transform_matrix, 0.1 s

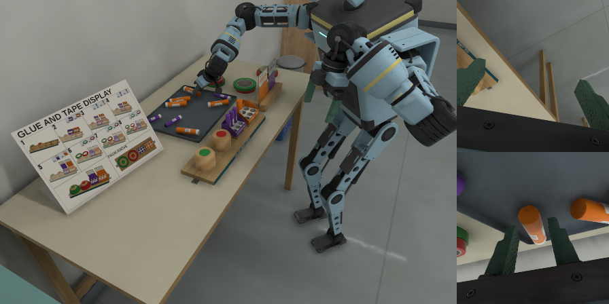R 595 -368 38, 35 -53 -77, 83 56 -1, 36. L 394 341 306, 20 1 -98, 0 100 1, 110. Base. Camera 893 1046 833, -23 -74 -64, -95 32 -3
right matrix: -0.437 0.828 0.351 0.595 0.635 0.560 -0.532 -0.368 -0.637 -0.009 -0.771 0.038; gripper: 0.036
left matrix: -0.980 0.001 0.198 0.394 0.003 1.000 0.009 0.341 -0.198 0.010 -0.980 0.306; gripper: 0.110
base: 0.000 0.000 0.000

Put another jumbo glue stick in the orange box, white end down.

right matrix: -0.437 0.825 0.358 0.595 0.629 0.565 -0.534 -0.368 -0.643 -0.008 -0.766 0.026
left matrix: -0.980 0.001 0.198 0.394 0.003 1.000 0.009 0.341 -0.198 0.009 -0.980 0.307
